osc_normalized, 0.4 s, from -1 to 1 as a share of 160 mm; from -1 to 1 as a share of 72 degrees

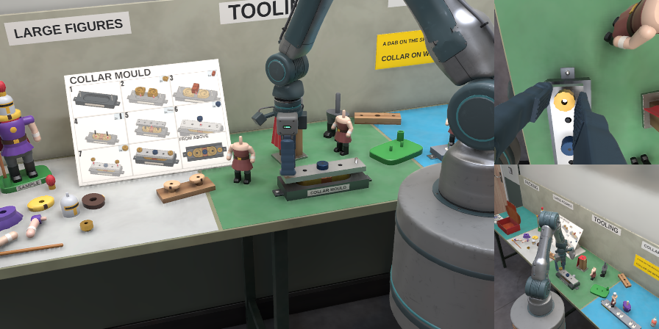R 460 175 70, 0 0 -100, 85 -53 0, 37. Base. Camera -608 779 691, 81 -37 -45, -44 -90 -5

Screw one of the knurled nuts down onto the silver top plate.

[0.001, 0.087, 0.004, 0.001, 0.002, 0.669, 0.19, 0.000, 0.000, 0.000]
